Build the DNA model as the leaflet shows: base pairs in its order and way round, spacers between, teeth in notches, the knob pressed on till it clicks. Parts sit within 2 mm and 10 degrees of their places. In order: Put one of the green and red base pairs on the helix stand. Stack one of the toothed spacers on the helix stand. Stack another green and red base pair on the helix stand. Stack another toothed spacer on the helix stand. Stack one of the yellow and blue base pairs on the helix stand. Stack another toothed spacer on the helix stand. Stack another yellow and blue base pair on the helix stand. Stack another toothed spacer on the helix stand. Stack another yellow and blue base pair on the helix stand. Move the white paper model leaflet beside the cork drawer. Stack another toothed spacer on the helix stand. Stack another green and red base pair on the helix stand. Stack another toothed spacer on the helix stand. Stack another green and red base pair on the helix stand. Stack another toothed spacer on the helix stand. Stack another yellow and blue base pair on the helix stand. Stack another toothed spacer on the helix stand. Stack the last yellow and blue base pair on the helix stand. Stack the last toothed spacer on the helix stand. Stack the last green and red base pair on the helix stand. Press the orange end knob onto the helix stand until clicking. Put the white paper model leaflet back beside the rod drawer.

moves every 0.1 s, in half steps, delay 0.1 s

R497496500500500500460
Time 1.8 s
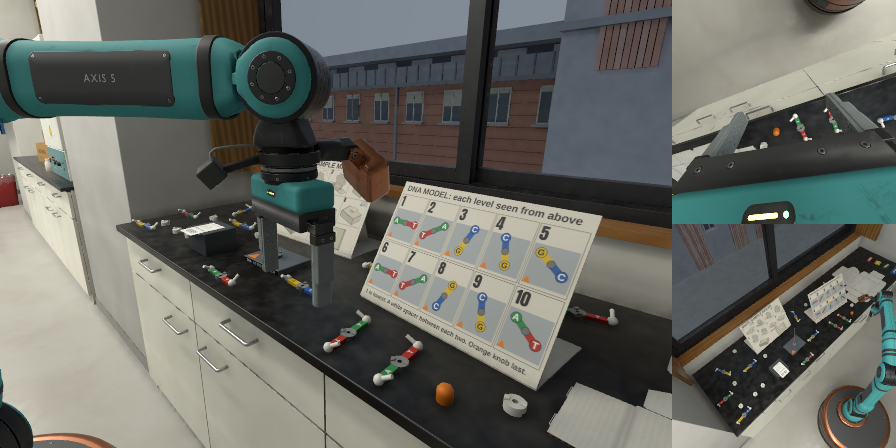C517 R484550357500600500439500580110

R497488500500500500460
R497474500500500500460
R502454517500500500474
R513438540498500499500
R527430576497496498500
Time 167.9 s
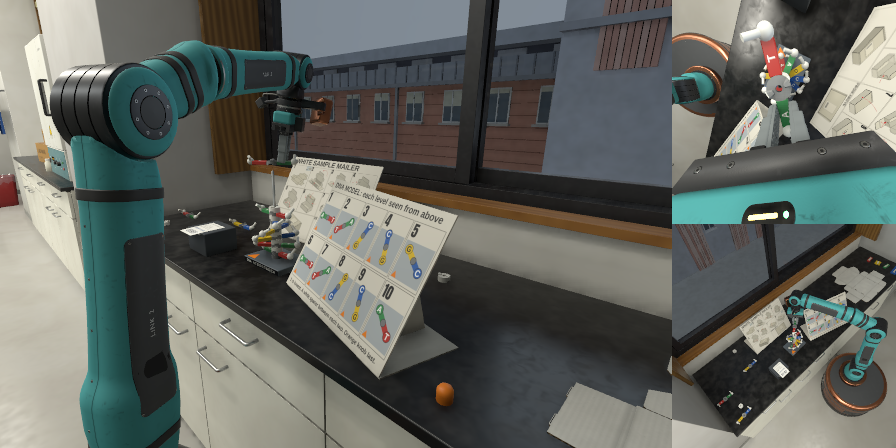C517 R460532511483598502515500599015

hold
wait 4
R503496495
hold
hold
hold
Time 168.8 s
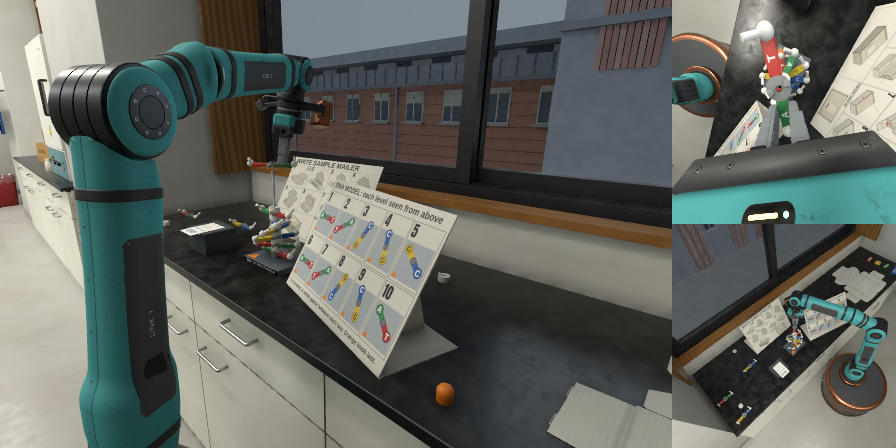C517 R460533511483598502515500599015

hold
R499506496
R499514496
R497524497
R499530498
R499548498
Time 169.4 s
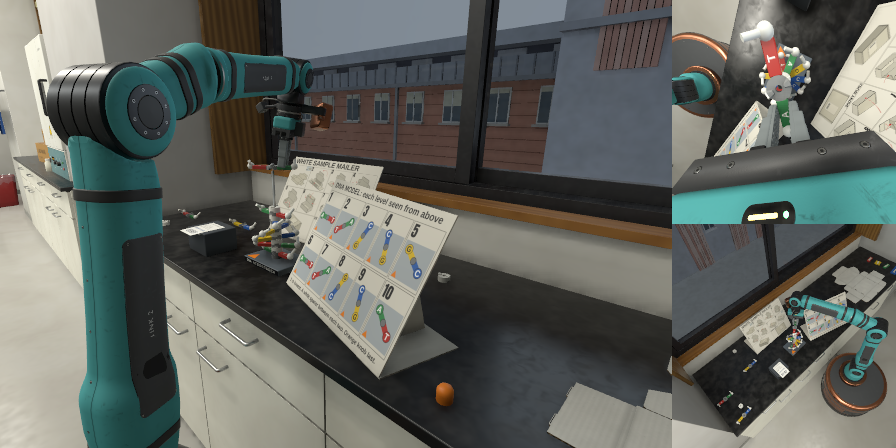C517 R460536511483598502515500599015

R500566497
R500588497
R500594497
R500586497
R499568496
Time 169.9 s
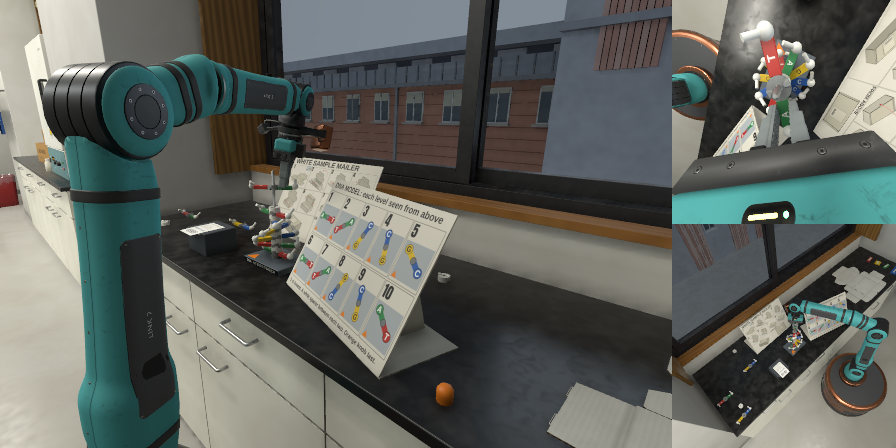C517 R460553511483598502515501599015

R499544496
R499526496
R500510497
hold
hold
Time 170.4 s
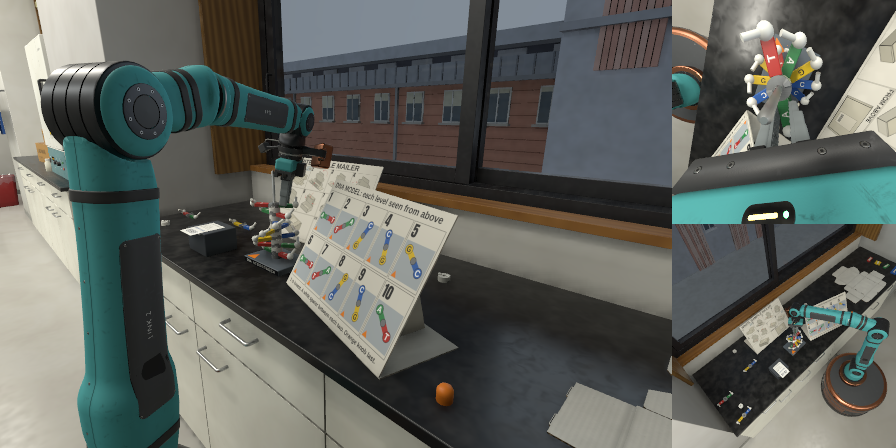C517 R460562511483598503515500599015

R500500497500500500517
R500498497
hold
R500492497501500499500
R499482499
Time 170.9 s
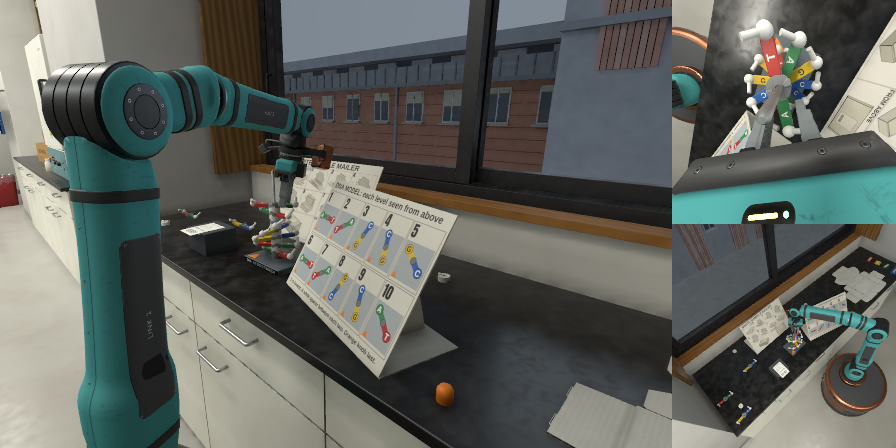C517 R460562511482598502515500599032

R499464499
R500430497
R504400496
R523380493
R547382490
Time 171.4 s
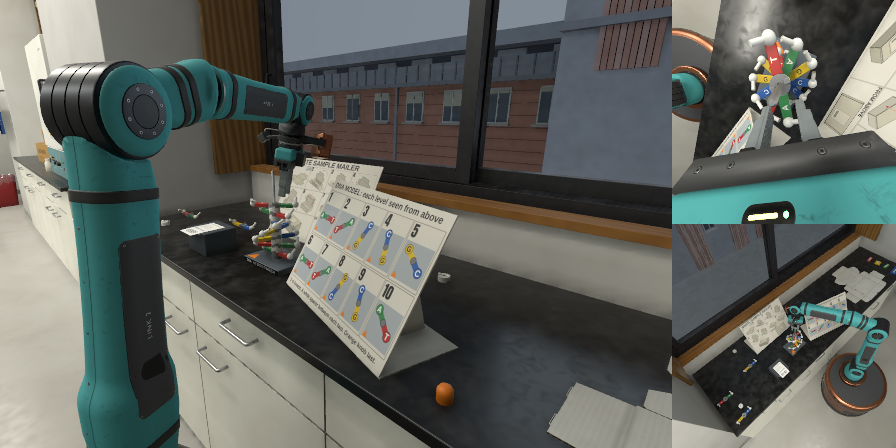C517 R460552511483599503515500599032

R586404485500502503500
R614430481500506503500
R640460478500510506500
R649484476500514506500
R654506474502516507500
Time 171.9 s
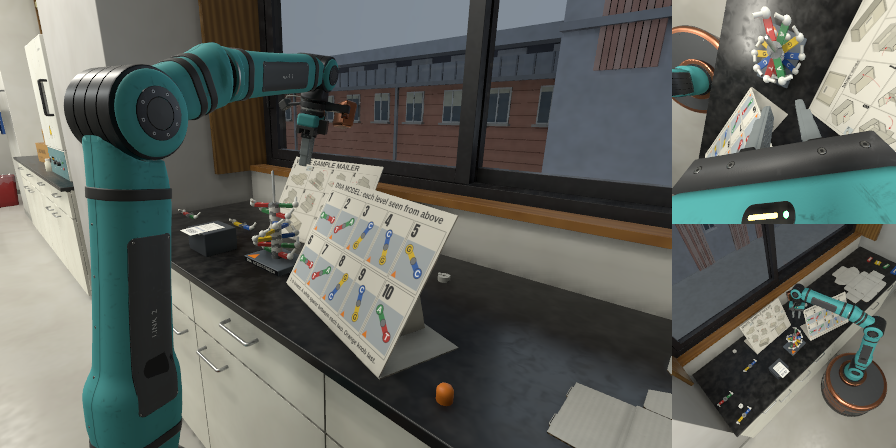C517 R479533508482598504518500598032

R651524471502516507500
R649542467502516507500
R643556464501516506522
R637570464501516506500
R628580460501516505500
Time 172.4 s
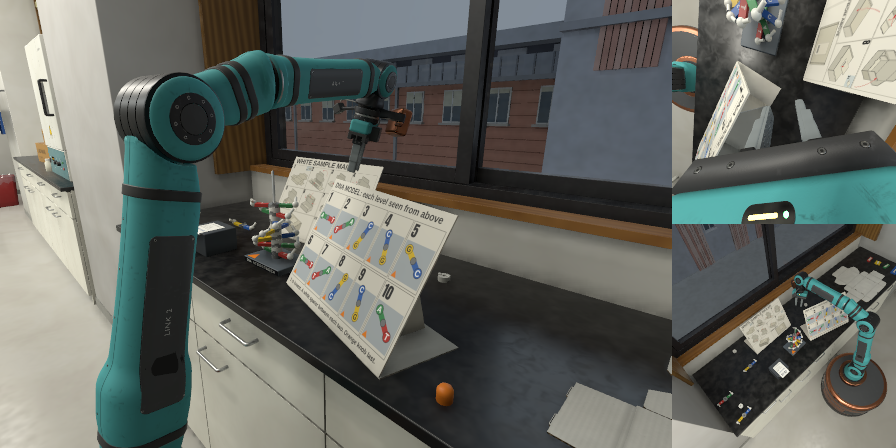C517 R511538502476597508530500595033

R622592460503516506500
R615598457502518505500
R609604456502518505500
R603608456502518505500
R599612458505516506500
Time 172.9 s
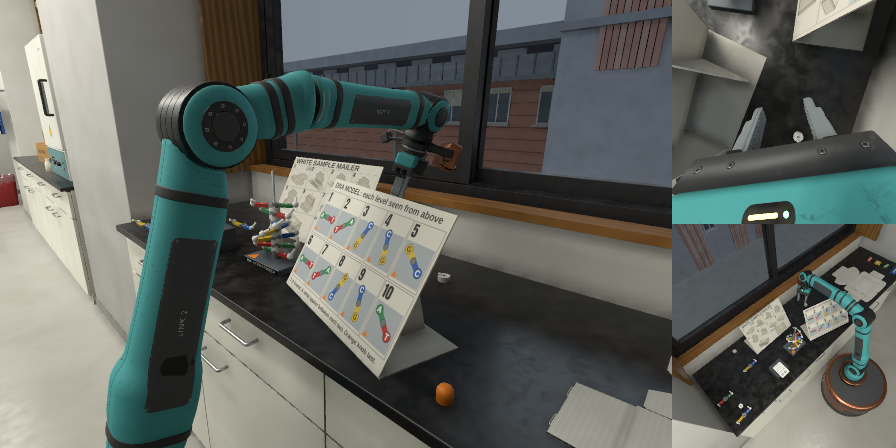C517 R540560493472595513543500590054

R597614459503516505500
R594612461503514505500
R588608462502512502500
R575594466502508502500
R561576472502506500500
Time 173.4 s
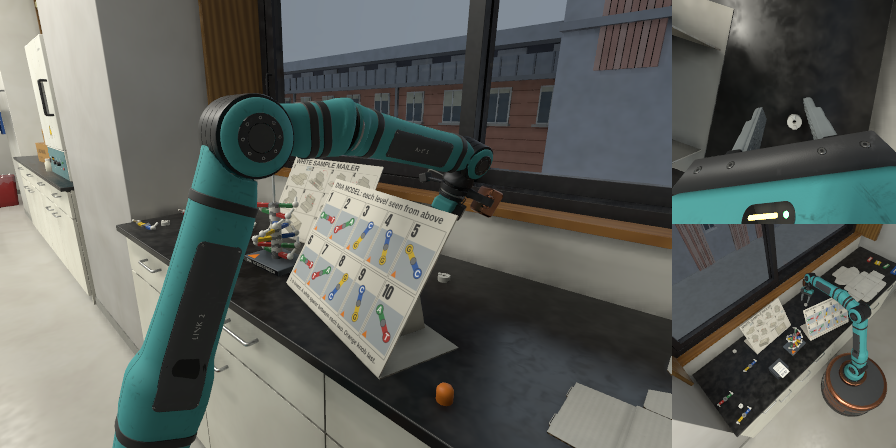C517 R559583485470594518552500586054

R540556482
R523536490
R508518495
hold
hold
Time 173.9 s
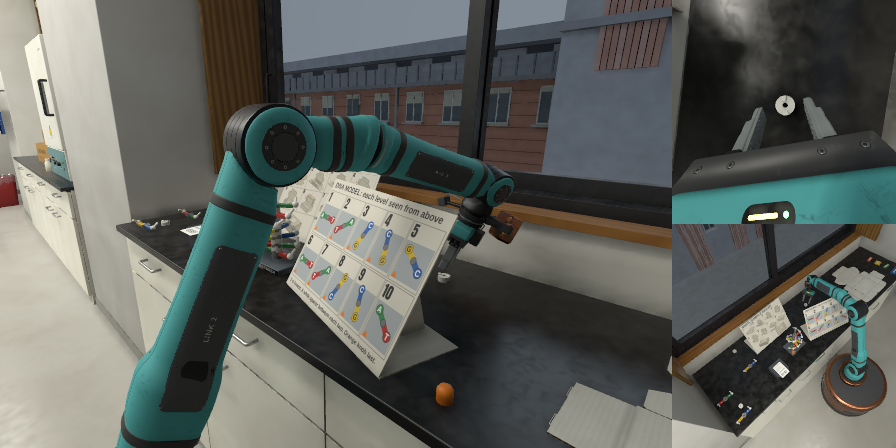C517 R569596481470593520554500584054

hold
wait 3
R496498502
hold
hold
hold
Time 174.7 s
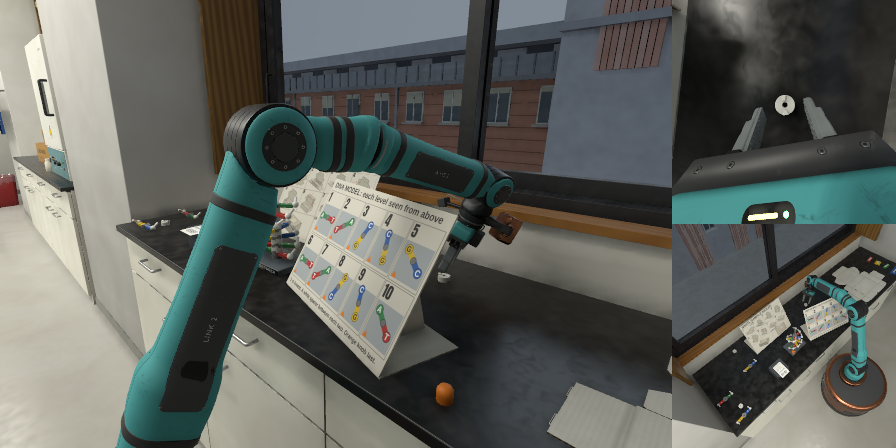C517 R569596481470593520554500584054

R498496500
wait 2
R498512500500504500500
R496526500498506500500
R496540498498506500500
R496542498500506500500
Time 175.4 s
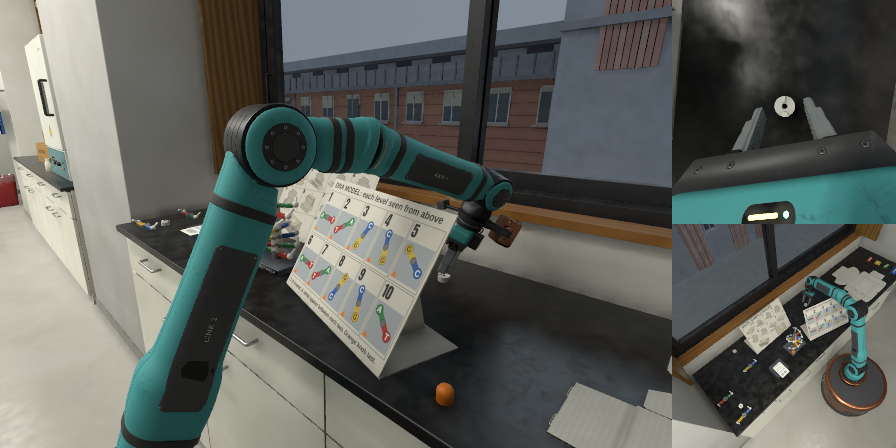C517 R568600482470593520556500583054

R498532498
R498520500500502500469
hold
hold
hold
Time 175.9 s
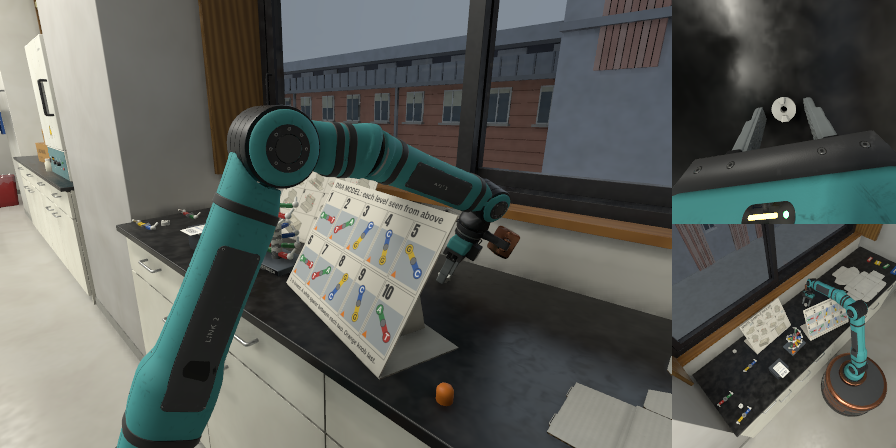C517 R568605481470593520557500582054

hold
hold
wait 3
R500496500500500500493
hold
hold
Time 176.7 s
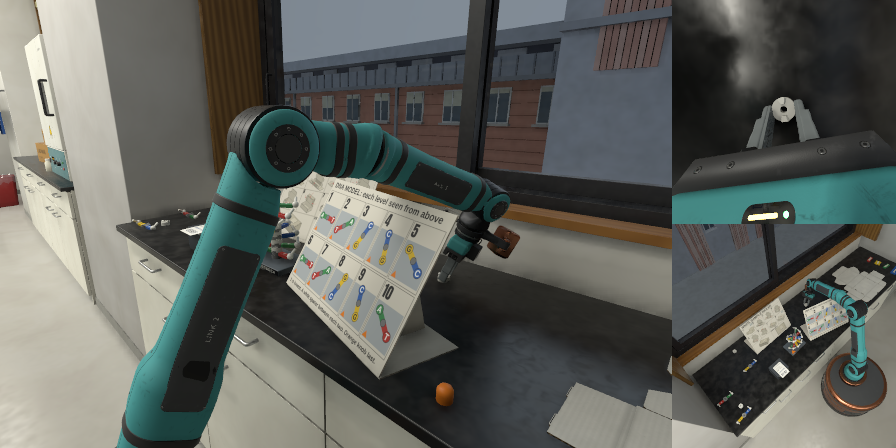C517 R568605481470593520557500582029

R498498498
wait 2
R498482500
R494464504
R475432515
R455412530
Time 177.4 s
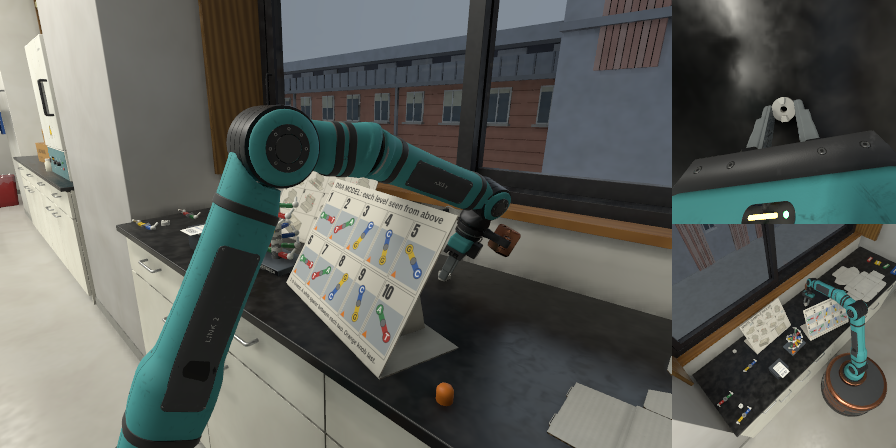C517 R568602482470593520557501582029

R428398549
R407400562
R393406572
R388412577502502500500
R386416577502506500500
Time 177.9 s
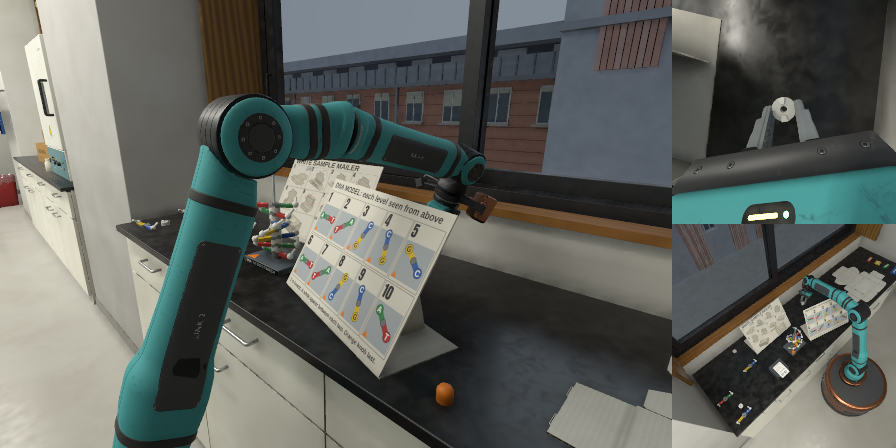C517 R553583492471594520557500582029

R383416575502512500500
R380416569502516502500
R379414563500518502500
R377414551500520502500
R372414538500520500500
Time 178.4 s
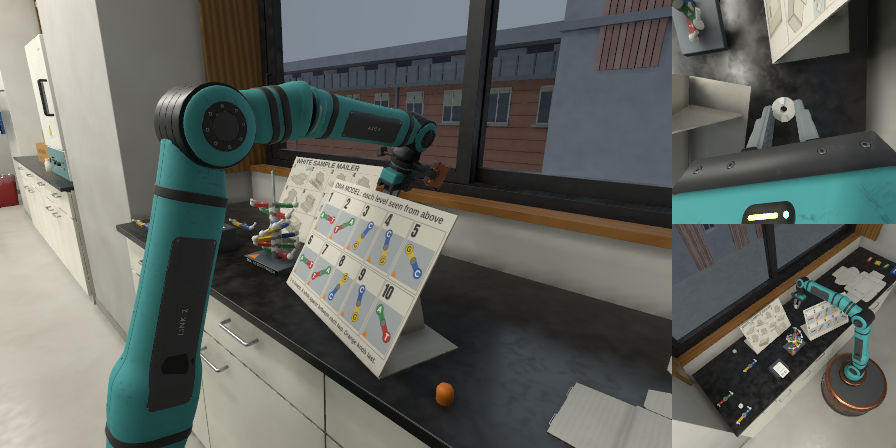C517 R525563509473594523565500576029

R365418521502520500500
R360424510502520500500
R357432502502520502500
R355436497500520502500
R353438493500520502500
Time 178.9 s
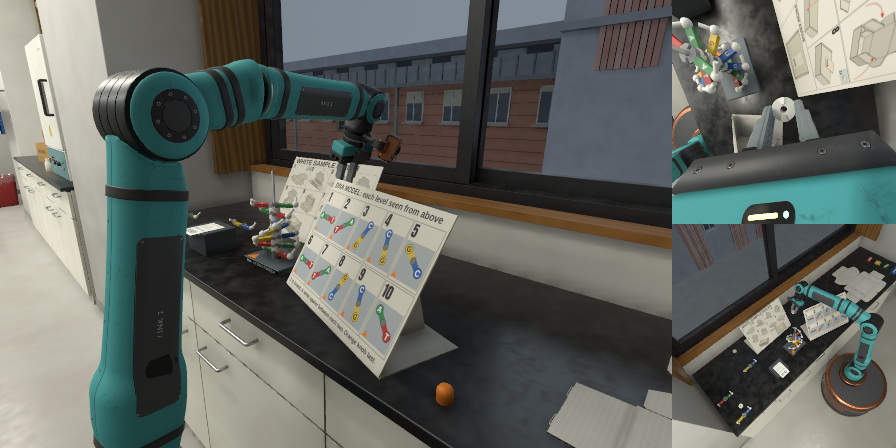C517 R498548514477594527575499566029

R353442489500518502500
R358444490501516502500
R367450489501514502500
R385460491
R405472492
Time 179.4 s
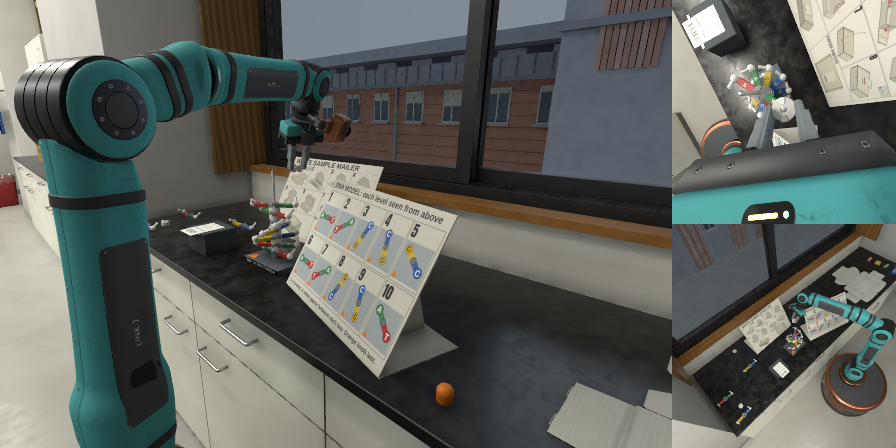C517 R464535512481593530584500554029

R438488494500502500500
R464498497
R484502498
hold
hold
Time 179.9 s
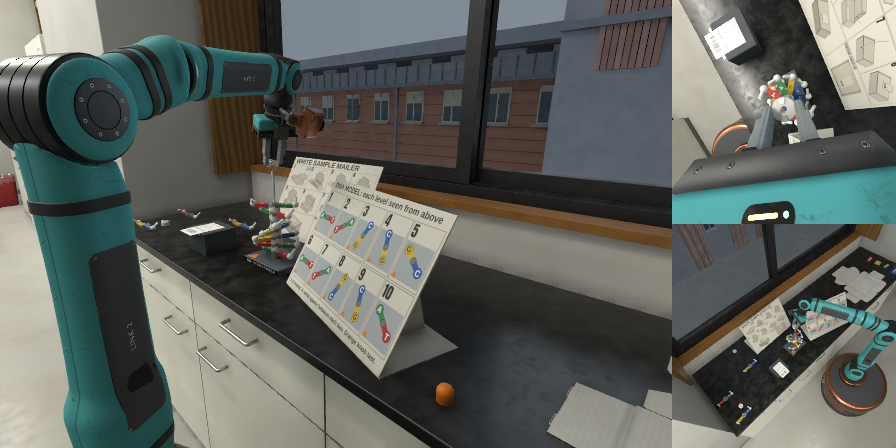C517 R453533512482594530585500552029

hold
R500498496
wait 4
R500498496
hold
hold
hold
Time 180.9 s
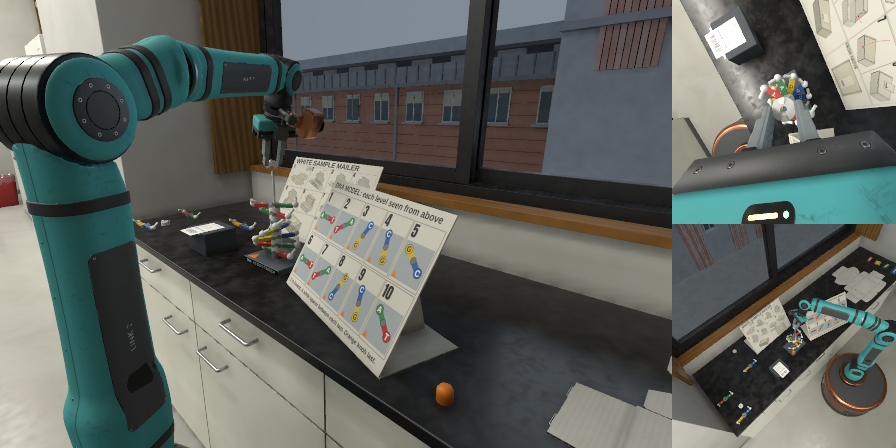C517 R453533511481593530585500552029

R499504498
R499512498
R499522498
R499528498
R499544498
R499562496
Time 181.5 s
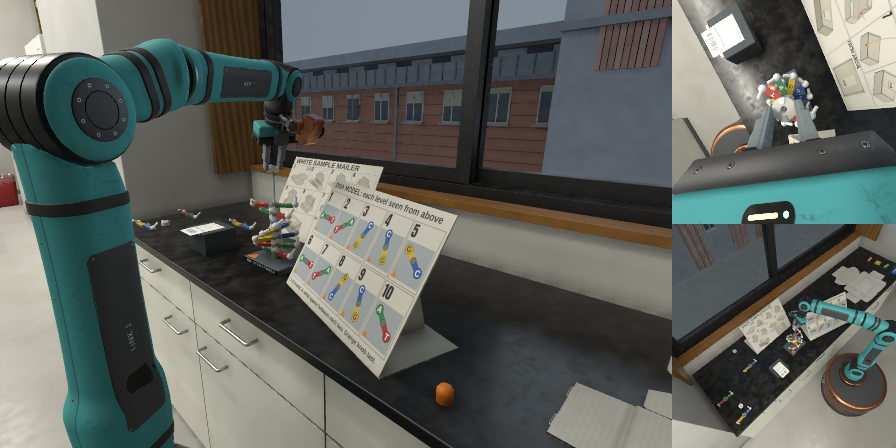C517 R453539512481593530585500553029

R500580496
R500586496
R500576496
R499560498
R499538496500500500500
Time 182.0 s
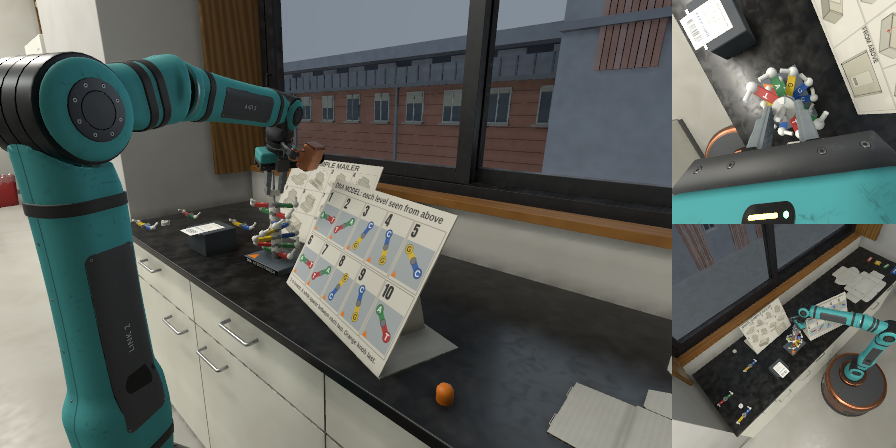C517 R453555512481593530585500553029

R499522498
R501510497
hold
hold
hold
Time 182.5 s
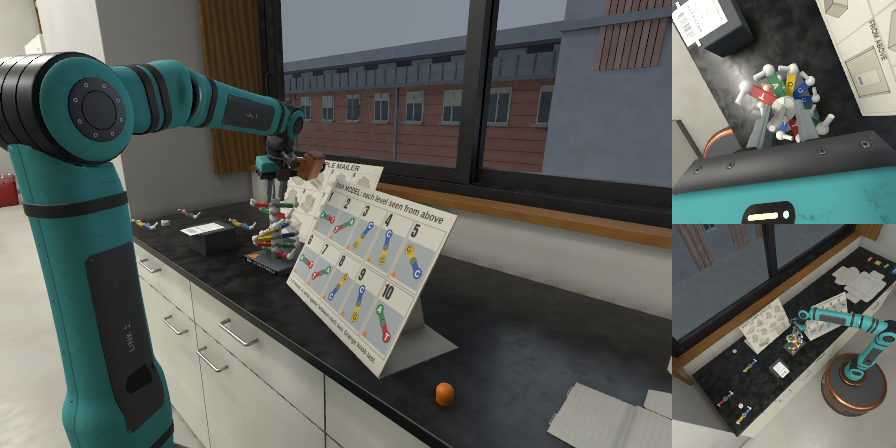C517 R453559512481593530585500553029

R499498496500500500517
R499496496
hold
R499492498
R499484498
R499468498
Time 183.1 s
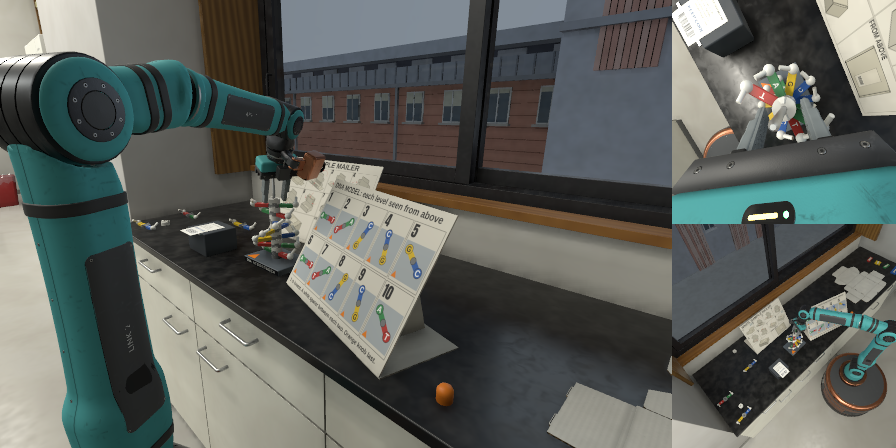C517 R453559512481593530585500553046

R499434498
R499402498
R499376498
R499368496
R499378498
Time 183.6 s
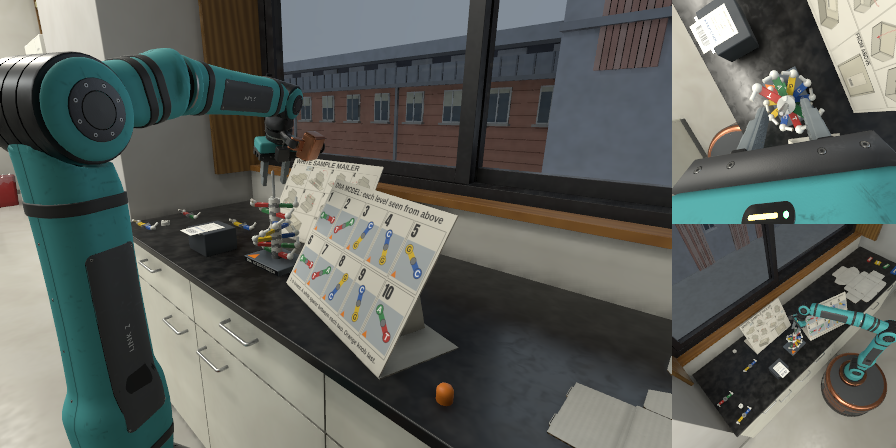C517 R453544512481593530585500552046

R499398498
R499426498
R499452496
R499474496
hold
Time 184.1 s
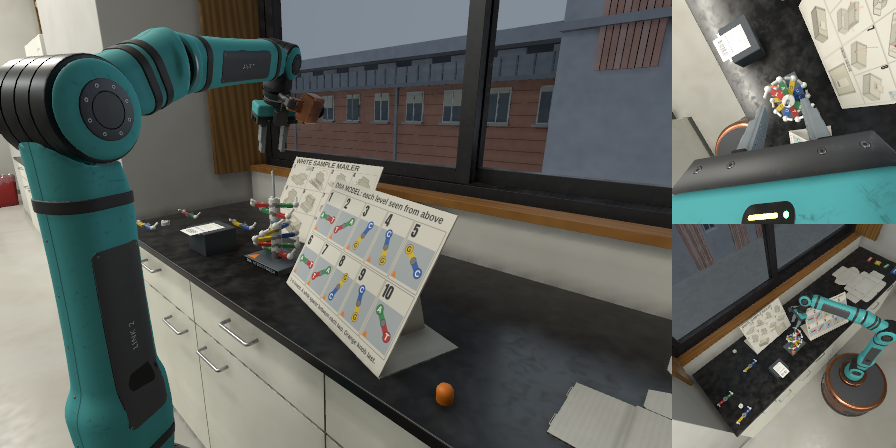C517 R453524512481593530585500553046

hold
hold
hold
B500502500
B499510500
B498522500
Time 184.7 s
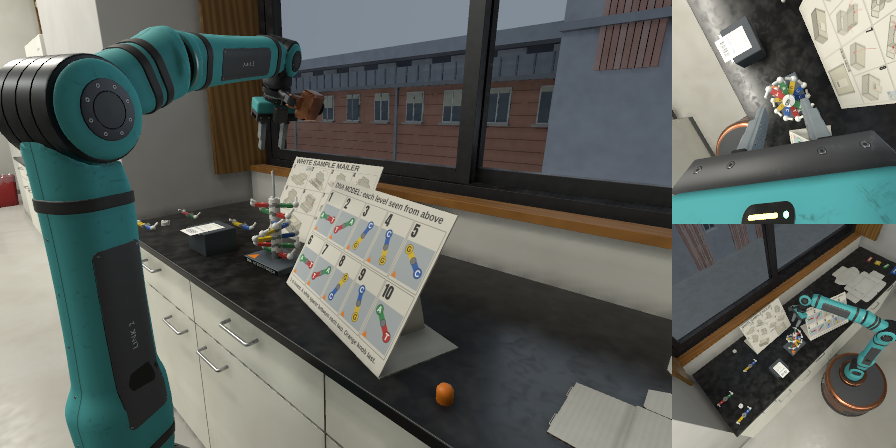C517 R453522512481593530585500553046

B496535500
R496498501 B495546500
B494555500
B493562500
B492568500
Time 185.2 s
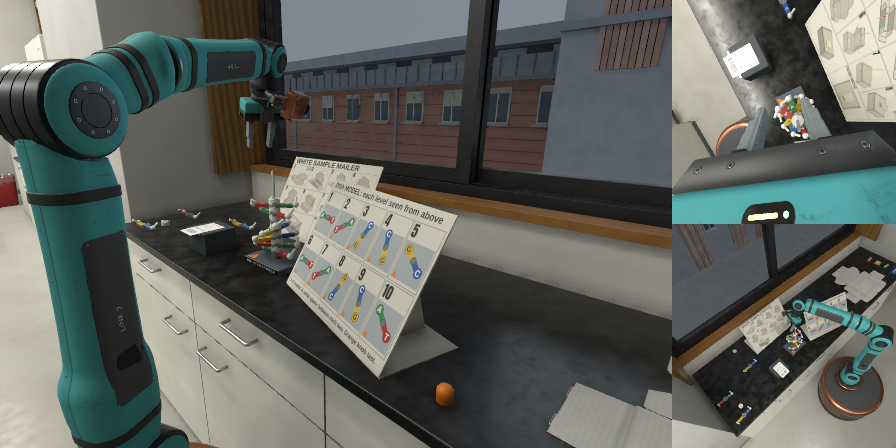C517 R441522524481593531585500553046

B492571500
B492572500
B493571500
B493568500
B493562501
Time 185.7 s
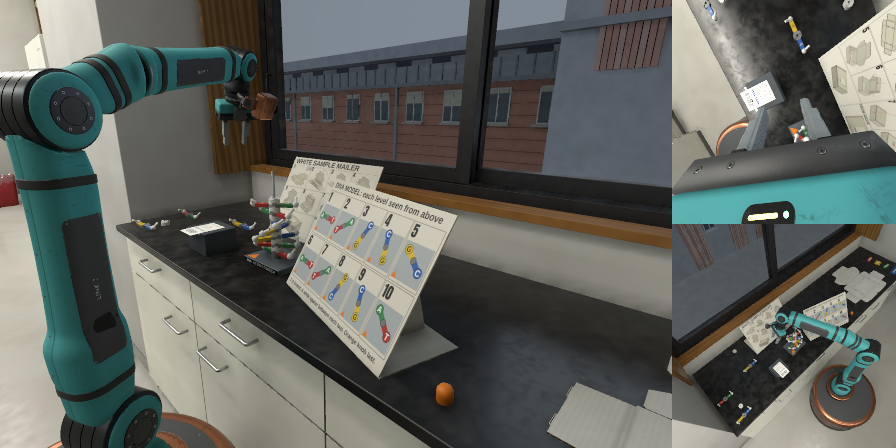C517 R414522552481593530585500553046

B494554501
B495545500
B497534500
B497522500
B499510500
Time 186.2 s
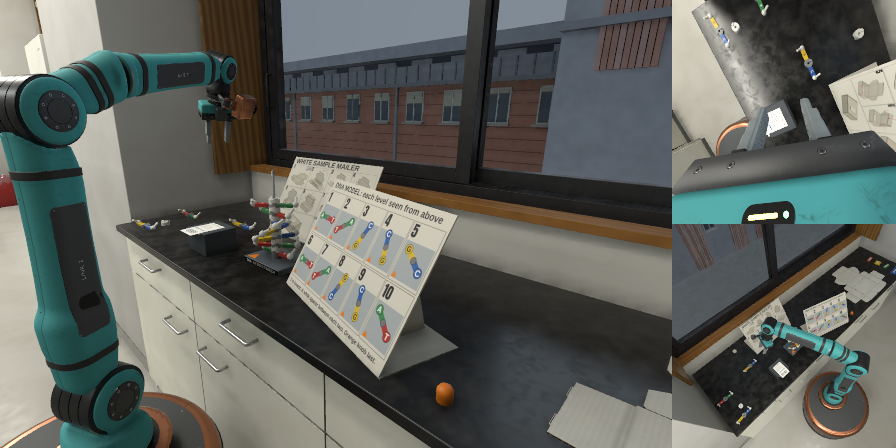C517 R398522569481593530585500553046

hold
hold
hold
hold
R499488498500500500492
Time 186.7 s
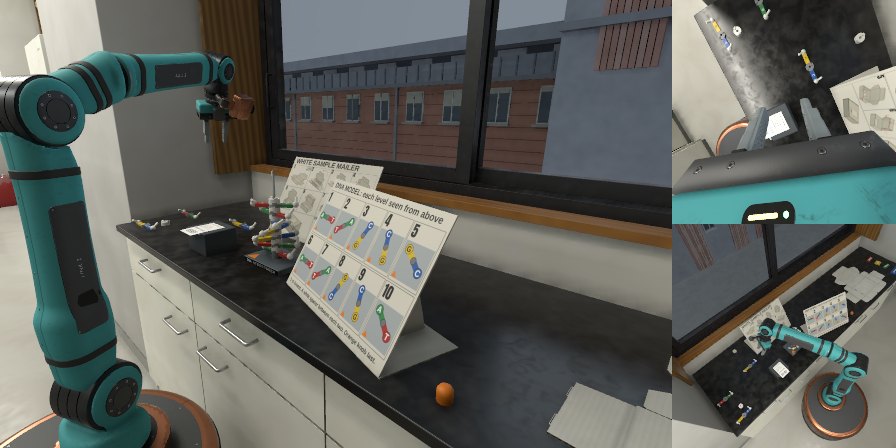C517 R397522570481593530585500553046

R500480500
R502488510500498500500
R502510521500492500500
R502538533499474498500
R502556540499452498500
